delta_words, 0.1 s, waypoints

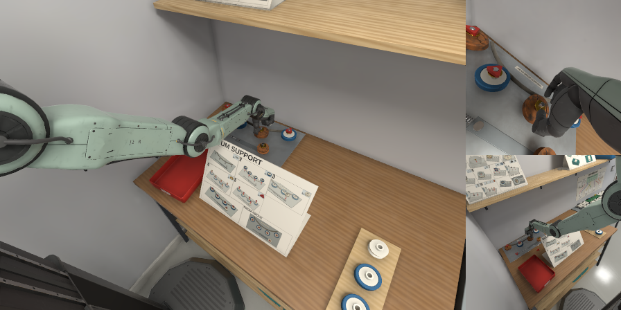R 61 788 838, 0 100 0, 56 0 83, 21, tips 22 28 129, 23 85 130, 8 53 90, -13 49 79. Base. Camera 855, -8 76 65, 99 10 0

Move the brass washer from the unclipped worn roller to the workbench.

R right 1 down 6 tipaway 0 close 1t500501500i499500500m500501500r500500499 B499500500
